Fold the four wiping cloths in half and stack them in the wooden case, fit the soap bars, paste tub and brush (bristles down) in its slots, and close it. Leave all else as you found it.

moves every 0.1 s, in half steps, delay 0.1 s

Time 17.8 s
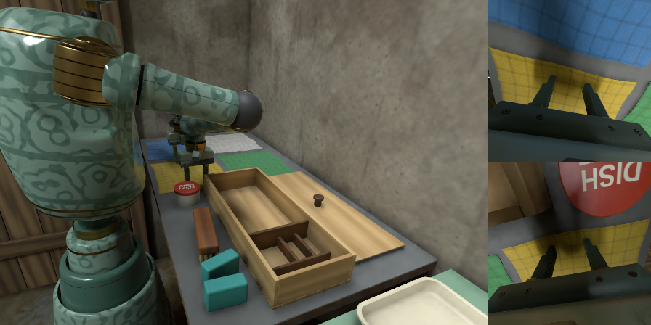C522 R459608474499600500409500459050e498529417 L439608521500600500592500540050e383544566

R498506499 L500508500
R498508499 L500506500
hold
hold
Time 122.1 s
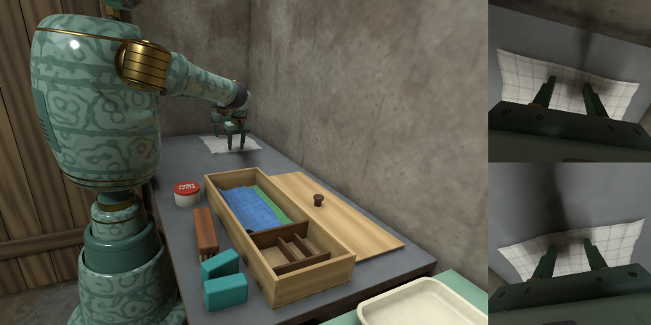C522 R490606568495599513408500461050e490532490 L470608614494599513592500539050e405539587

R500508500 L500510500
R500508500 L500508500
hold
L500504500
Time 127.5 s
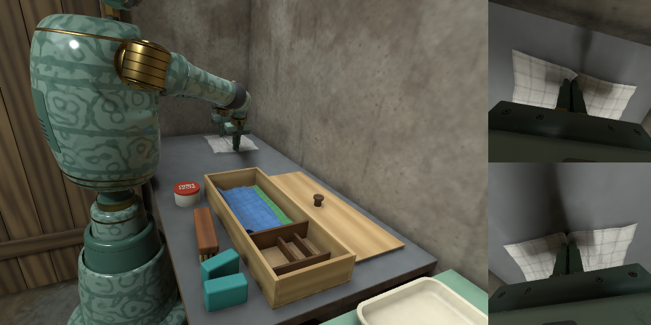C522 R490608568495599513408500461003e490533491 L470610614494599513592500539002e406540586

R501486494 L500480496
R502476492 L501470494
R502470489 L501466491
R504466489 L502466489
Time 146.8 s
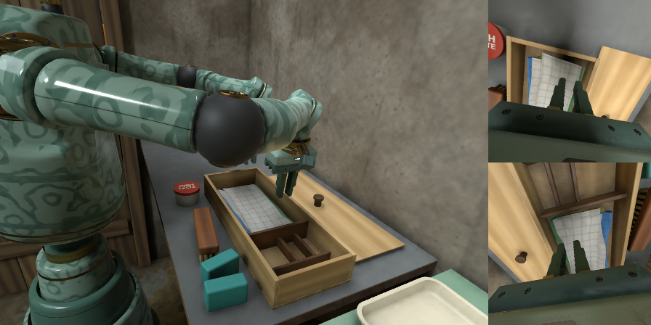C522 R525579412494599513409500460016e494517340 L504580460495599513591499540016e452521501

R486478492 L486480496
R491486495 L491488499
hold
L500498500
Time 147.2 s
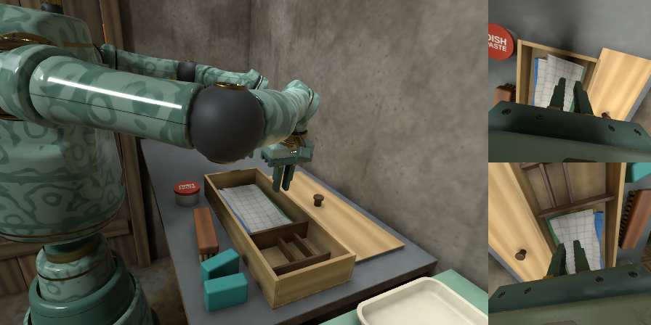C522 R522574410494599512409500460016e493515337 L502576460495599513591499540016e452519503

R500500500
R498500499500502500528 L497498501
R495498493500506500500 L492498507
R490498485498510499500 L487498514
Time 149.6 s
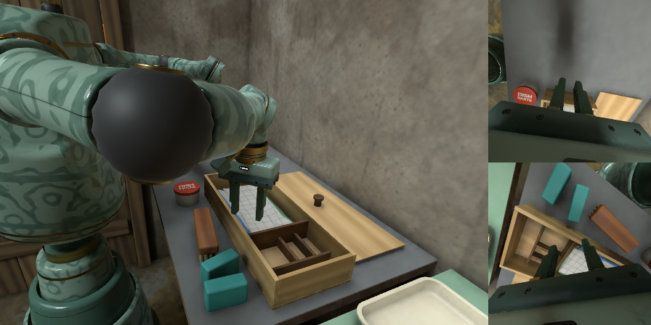C522 R502576381501600501409500541044e481509311 L471570493498600505592500539016e420517541

R477516480499526502500 L465494535497500498500
R476522481500526500500 L466494534
R477524484500524500500 L467494532
R479524485500522500500 L470494531497500501500
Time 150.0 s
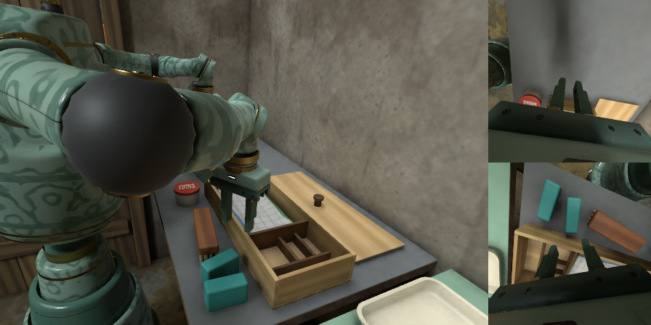C522 R497579377500600500418500557044e477510307 L463568500499600503592500540016e409516546

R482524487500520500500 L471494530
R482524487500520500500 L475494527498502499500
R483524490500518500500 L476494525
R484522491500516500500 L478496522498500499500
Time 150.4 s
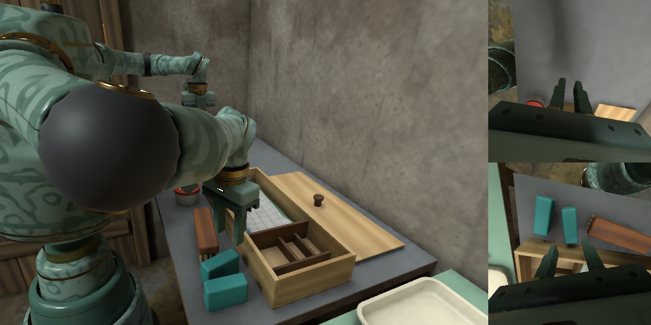C522 R493584374500600500428500569044e475512305 L458567506499600501592500539016e400515549

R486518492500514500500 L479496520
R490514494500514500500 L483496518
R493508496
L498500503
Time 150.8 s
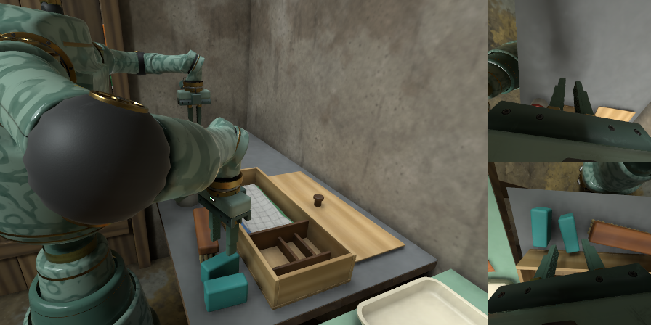C522 R490588372500600500436500577044e474513304 L453566511500600500592500539016e393514551

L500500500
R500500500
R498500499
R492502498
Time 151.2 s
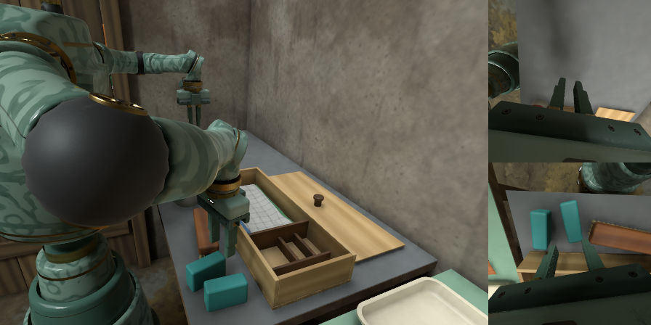C522 R490589372500600500437500578044e473514304 L453566511500600500592500539016e393514551

R486504496
R480506495500502500500
R478508494
R478510494
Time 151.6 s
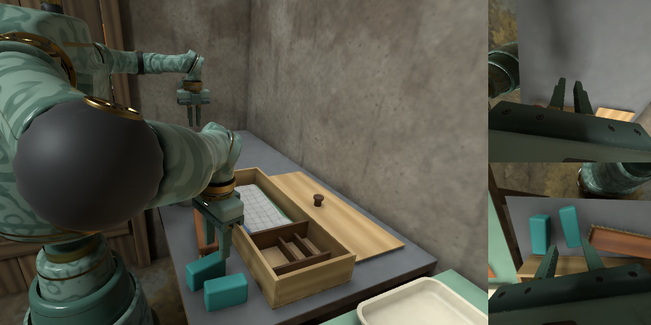C522 R487590371500600500437500578044e473514303 L453566511500600500592500539016e393514551

R478514494
R484516495
R489518498500502500500
R492522498
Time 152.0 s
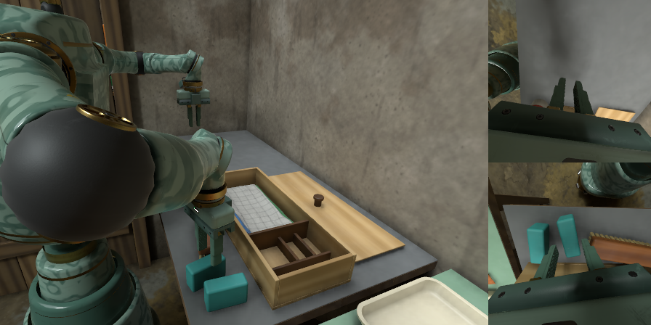C522 R483593370500600500438500578044e471515302 L453566511500600500592500539016e393514551

R495524497
R497522498e506500506
R498522499e506502506
R498520499
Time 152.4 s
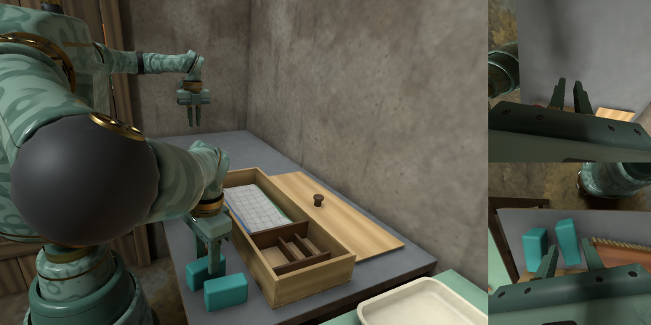C522 R482598370500600500438500579044e472517302 L453566511500600500592500539016e393514551

R498518499
hold
hold
hold
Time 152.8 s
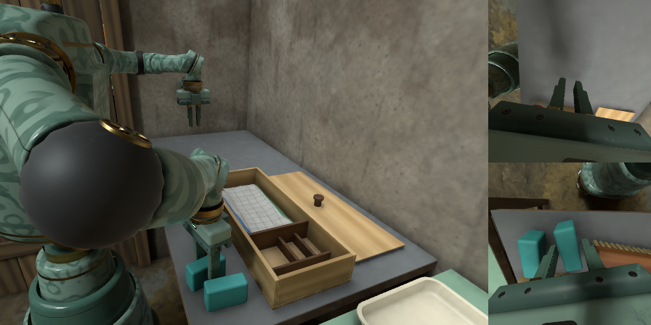C522 R482601370500600500438500579044e472518303 L453566511500600500592500539016e393514551

hold
R500500500
hold
R499498502
hold
R500498500
hold
R500500500500500500496
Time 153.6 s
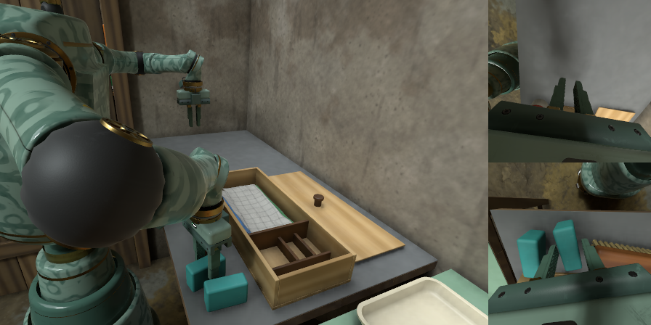C522 R482601370500600500438500579044e472518303 L453566511500600500592500539016e393514551

hold
R500500500500500500496
hold
R498498499500500500496
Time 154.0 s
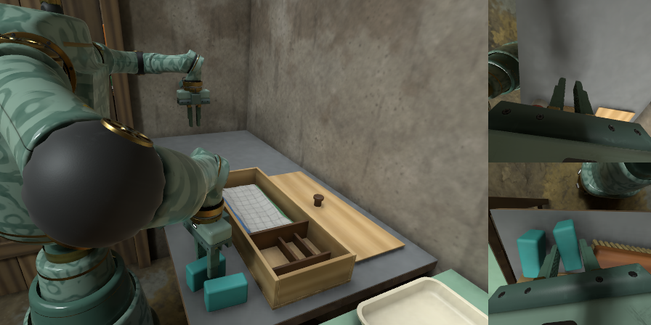C522 R482601370500600500438500579036e472518303 L453566511500600500592500539016e393514551

hold
R500500500500500500496
R500500500
R500500500500500500496
R500500500500500500505
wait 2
R500490500
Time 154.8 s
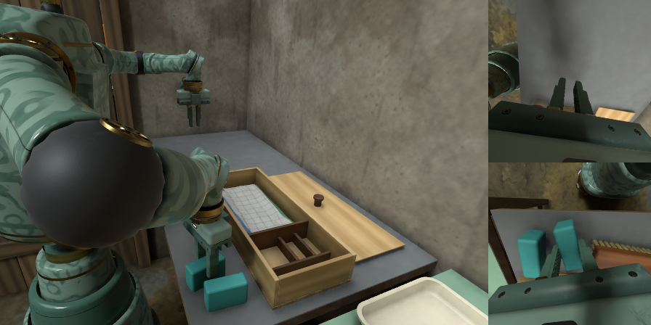C522 R482601370500600500438500579032e472518303 L453566511500600500592500539016e393514551

R500480500
R500472500
R497470501
R500468500
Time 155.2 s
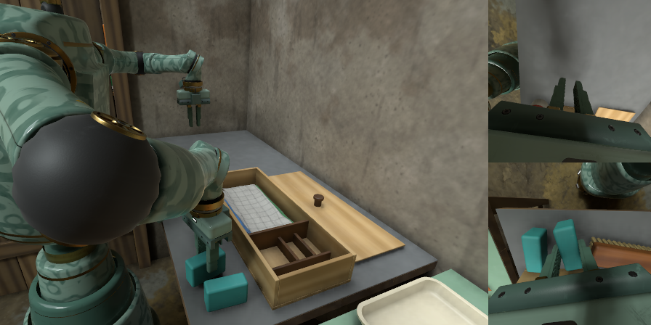C522 R482597370500600500438500579032e472517302 L453566511500600500592500539016e393514551

R502466501
R502466501500494500500
R502464501500488500500
R505462503500482500500
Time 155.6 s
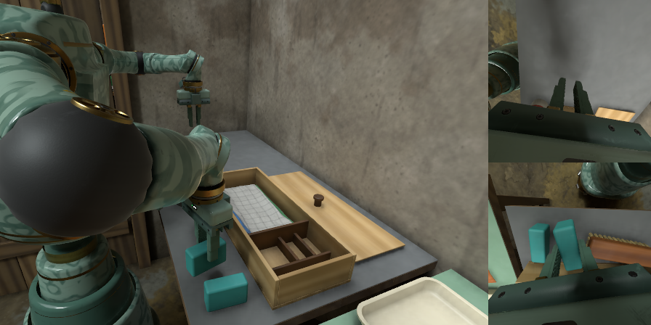C522 R483590370500600500436500577032e471514301 L453566511500600500592500539016e393514551

R510460506500480500500
R517460507500478500500
R519464507499478502500
R521472508500478500500
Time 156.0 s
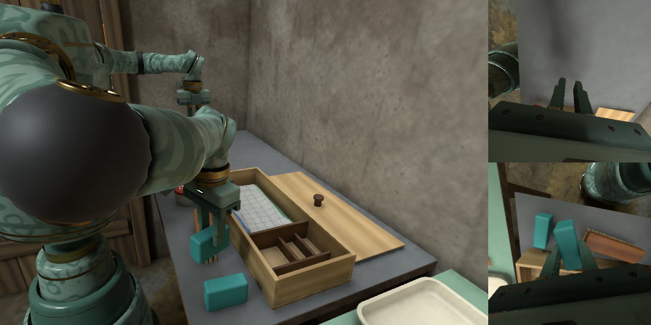C522 R485582371500600500425500567032e471511301 L453566511500600500592500539016e393514551

R523480509500476500500
R525488508500474500500
R524494510500474500500
R527496509500476500500
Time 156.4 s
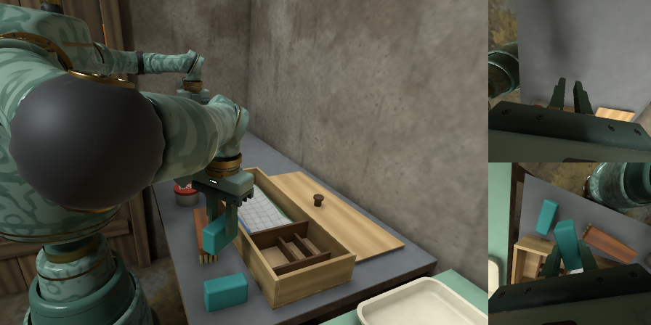C522 R490579373500600500415500552032e473510303 L453566511500600500592500539016e393514551

R529496510499476497500
R531496511501474498500
R532496512500474500500
R534496513500474500500
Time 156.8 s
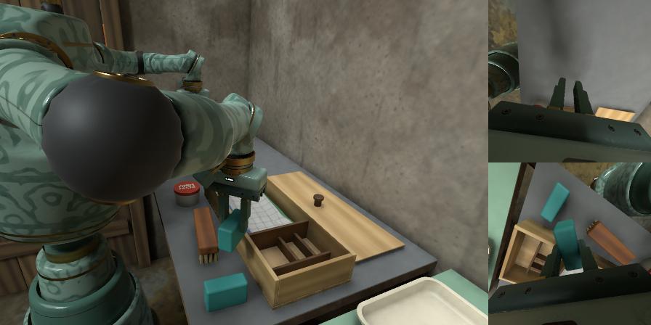C522 R497578375500600500406500535032e476510306 L453566511500600500592500539016e393514551

R536496514500474500500
R536498514501474498500
R538498515501474498500
R538498515500476500500
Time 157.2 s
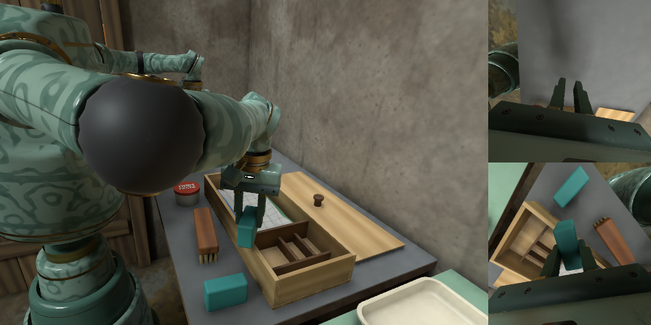C522 R504578378500600500401500517032e479510310 L453566511500600500592500539016e393514551

R539496513498476499500
R536498514499476497500
R536498514501476498500e516496523
R536498514500476500500
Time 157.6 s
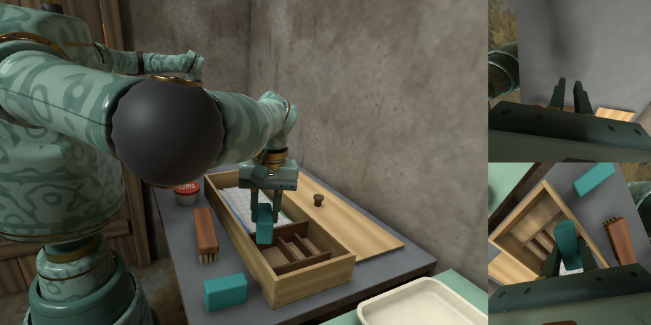C522 R512578381500600500400500499032e483511315 L453566511500600500592500539016e393514551

R536498514500476500500
R533500515501478498500
R531504514501480498500
R531508514500482500500
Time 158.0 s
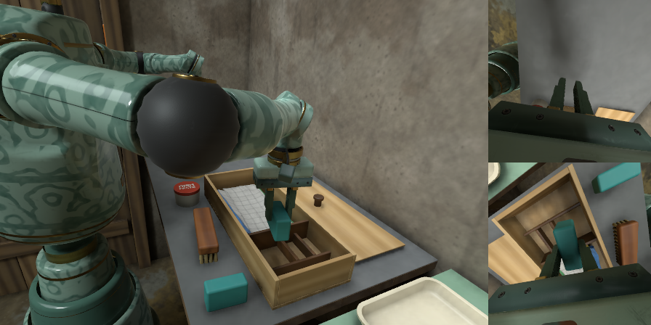C522 R520578385500600500402500482032e486511320 L453566511500600500592500539016e393514551

R530512513500482500500
R530512513501482498500
R528514512501484498500
R526514511500486500500
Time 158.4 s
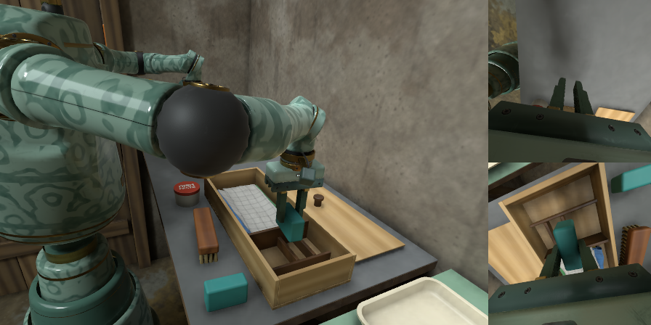C522 R526581387500600500405500469032e489514325 L453566511500600500592500539016e393514551

R524512510498486499500
R522512510498488499500
R517510507501490498500
R510504503
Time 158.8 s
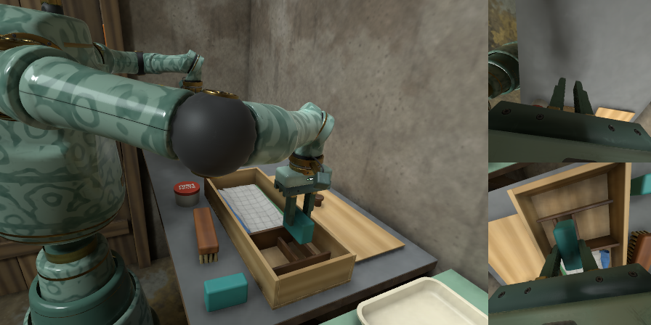C522 R531584390500600500408500461032e491516330 L453566511500600500592500539016e393514551

R502500501500498500500
hold
hold
R500502500
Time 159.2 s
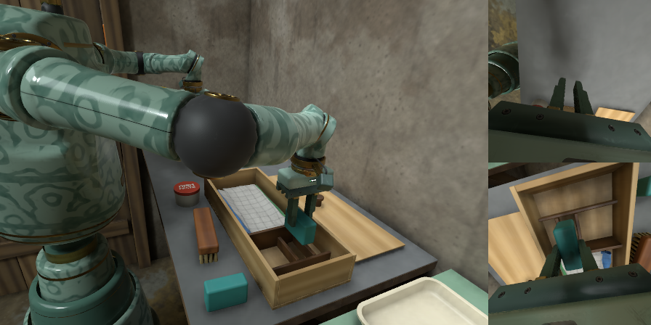C522 R532584390500600500409500459032e491517331 L453566511500600500592500539016e393514551

R498506499
R497512498500498500500
R497514498
R498516499
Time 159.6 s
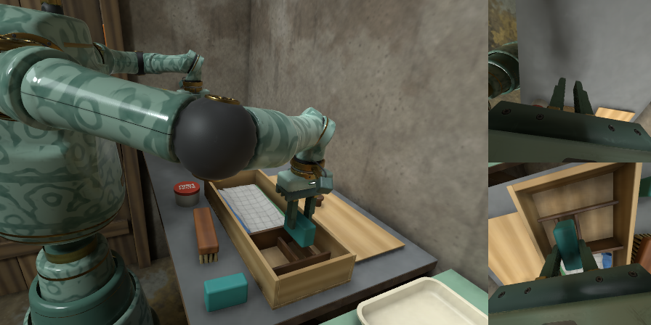C522 R532587390500600500409500458032e491518331 L453566511500600500592500539016e393514551

R500516500
R500518500
R498518499
R498516499
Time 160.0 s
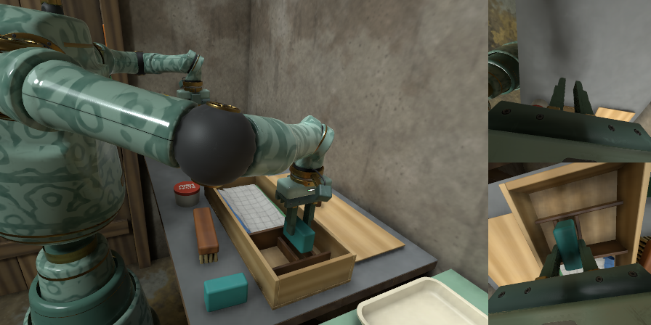C522 R532591390500600500409500458032e491520331 L453566511500600500592500539016e393514551

R498514499
R500512500
R500510500
hold
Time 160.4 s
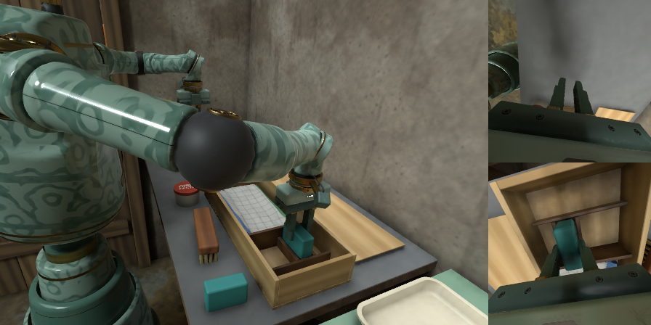C522 R532594390500600500409500458032e491521332 L453566511500600500592500539016e393514551

R498500499
hold
hold
R500502500
R500506500
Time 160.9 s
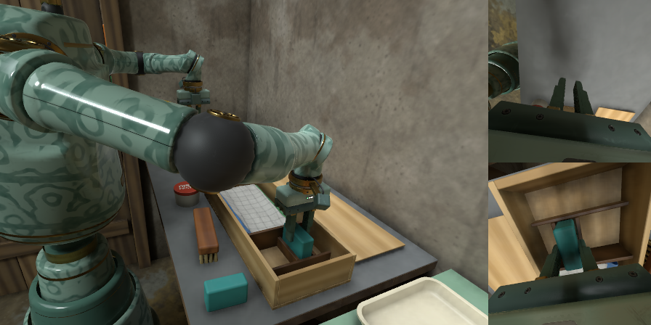C522 R532594390500600500409500458032e491522332 L453566511500600500592500539016e393514551

R498510499
R498510499
R497510501
R499512502
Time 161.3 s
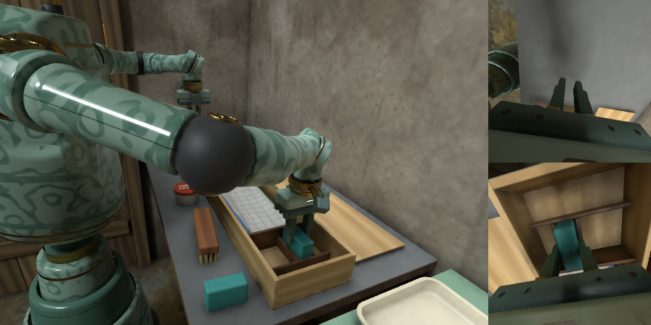C522 R532596390500600500409500458032e490523332 L453566511500600500592500539016e393514551

R500510500
R500508500
hold
hold
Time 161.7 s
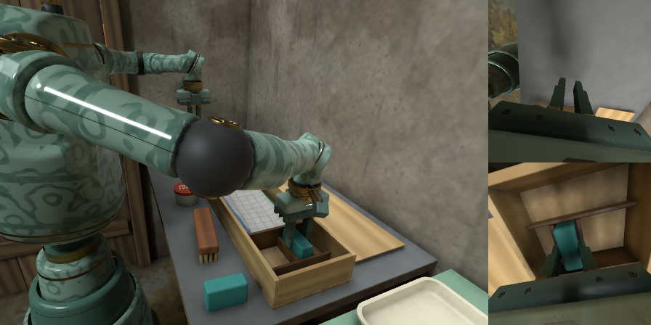C522 R532599390500600500409500458032e490524333 L453566511500600500592500539016e393514551

hold
hold
R498500499500500500511
hold
hold
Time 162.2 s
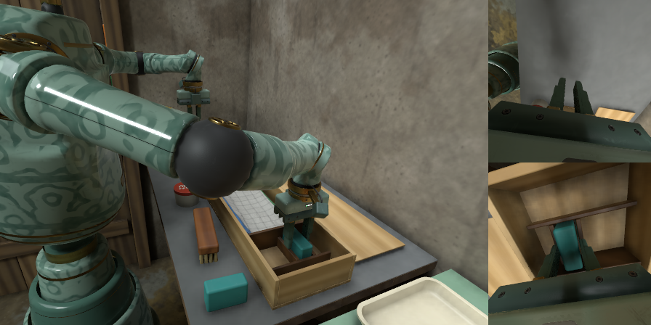C522 R532599390500600500409500458043e490524333 L453566511500600500592500539016e393514551

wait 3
R500490500
R500480500
R500472500
R498468499
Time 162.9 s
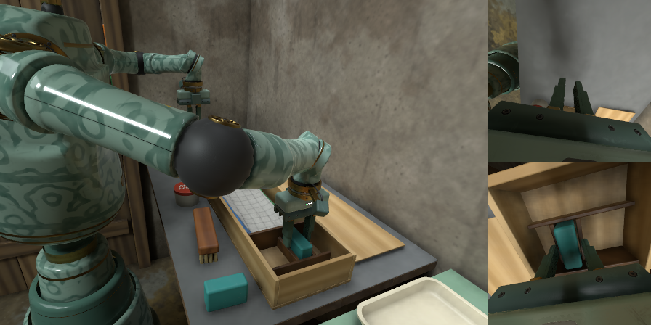C522 R532597390500600500409500458043e490524332 L453566511500600500592500539016e393514551

R498466499
R500466500
R500472500
R500478500
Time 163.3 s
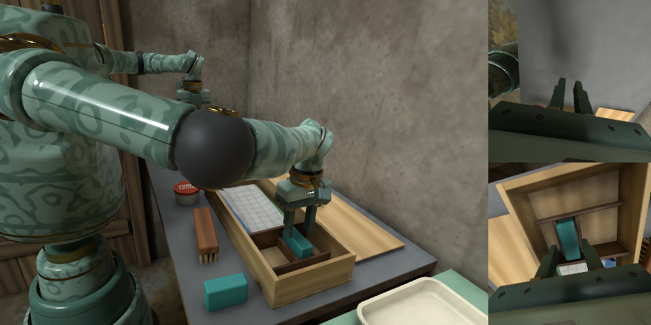C522 R532591390500600500409500458043e491520331 L453566511500600500592500539016e393514551

R500486500
hold
hold
hold
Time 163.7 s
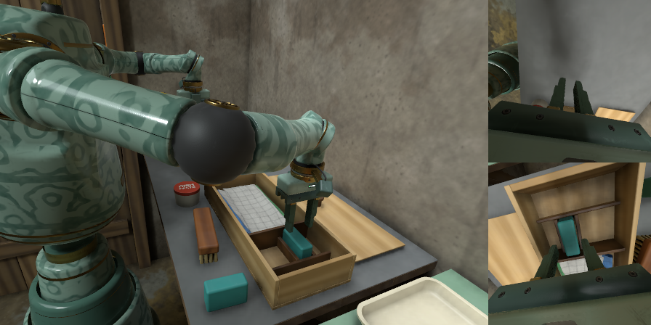C522 R532588390500600500409500458043e491519331 L453566511500600500592500539016e393514551

R491492495500500500540
R482484487500500500540
R478478482500502500540
R475478479500502500521
R470482476500502500500
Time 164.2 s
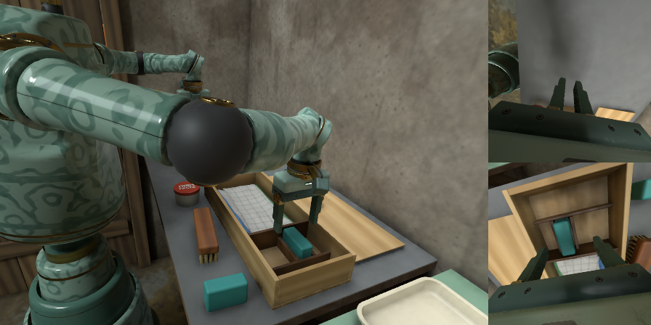C522 R529585388500600500409500459084e490517327 L453566511500600500592500539016e393514551

R468490472
R465496468500502500500
R460500465500504500500
R458500461
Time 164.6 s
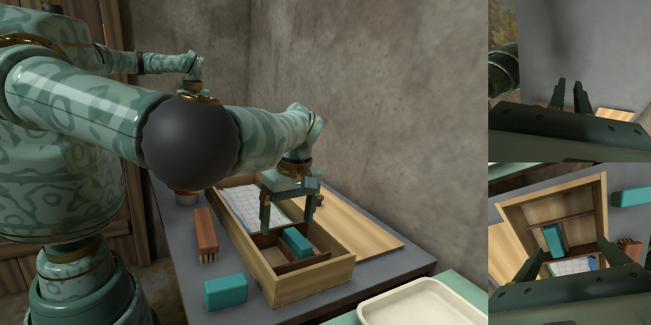C522 R523583382501600500408501460096e486516320 L453566511500600500592500539016e393514551

R456500460499502502500
R455502458499502502500
R455504458499504502500
R454504459
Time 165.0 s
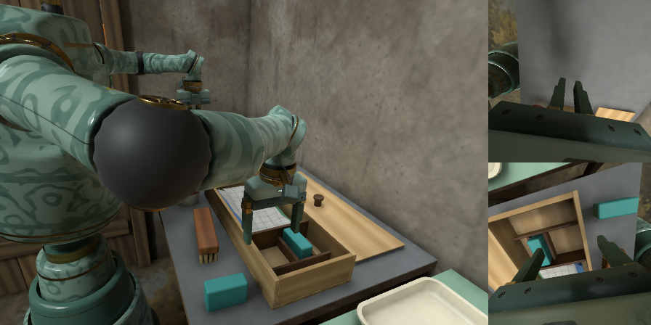C522 R514583374501600500408500462096e480515310 L453566511500600500592500539016e393514551

R455502462500502500500
R458504464500502500500
R459506467
R462512471501502503500
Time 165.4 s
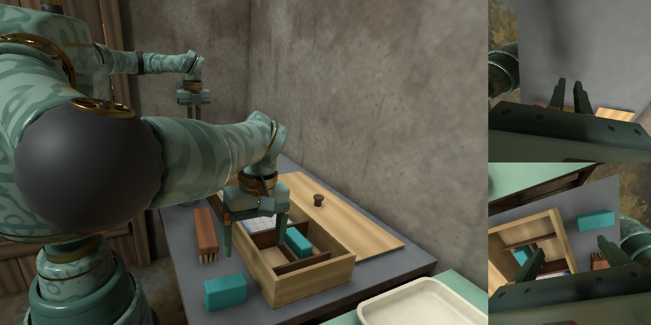C522 R505584366501600500407501464096e472514302 L453566511500600500592500539016e393514551

R465516473500504500500
R467520476
R470522480500502500500
R475518483
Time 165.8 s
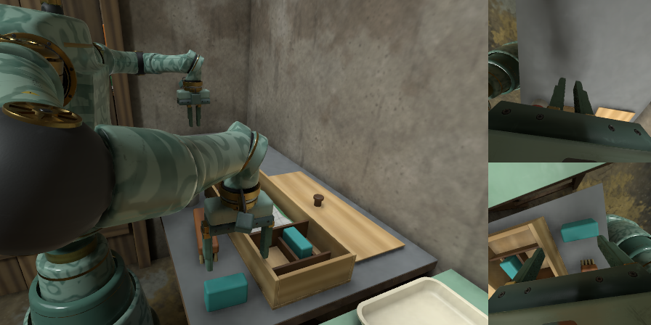C522 R497587360501600500406501466096e465514296 L453566511500600500592500539016e393514551

R480516486
R486508492
hold
hold
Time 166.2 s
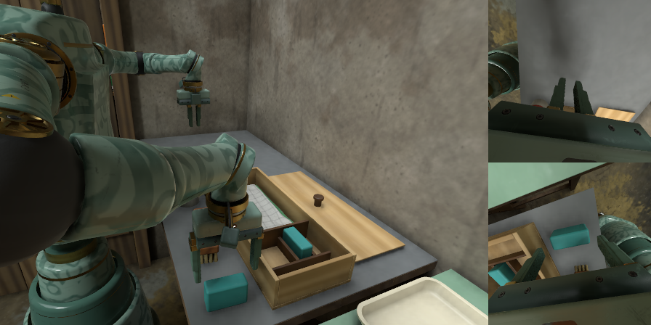C522 R493591357500600500406500466096e462514294 L453566511500600500592500539016e393514551

hold
R500506500
R500510500
R500514500
R500516500
